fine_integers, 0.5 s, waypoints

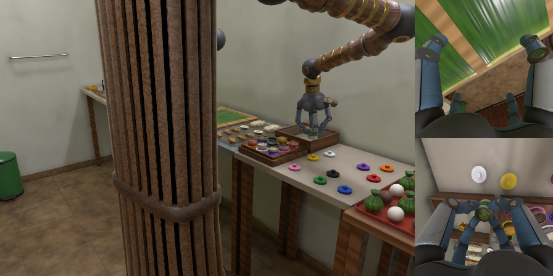R 665 -99 115, 16 -3 -99, -56 82 -12, 37, tips 0 -28 178, 28 0 178, 0 29 178, -28 0 178. L 616 736 163, 0 0 -100, 0 -100 0, 195, tips 0 110 179, 110 0 179, 0 -110 179, -110 0 179. Base. Camera -667 -752 581, 67 67 -34, 70 -71 -2
66499,-9911,11457,-8957,28547,-1191,3703,0,-2802,17811,2818,-3,17804,36,2860,17802,-2847,8,17804,61646,73630,16338,-31413,12,34,19540,0,10977,17882,10985,0,17878,0,-10983,17879,-10984,0,17878,0,0,0

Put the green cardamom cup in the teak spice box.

60771,8135,11321,-8974,28546,-1149,2227,0,-1457,17185,923,65,16891,-35,950,16892,-943,-78,16900,61649,73669,16329,-31419,13,33,19540,0,10979,17881,10986,0,17877,0,-10987,17877,-10987,0,17877,-5,-1,-1
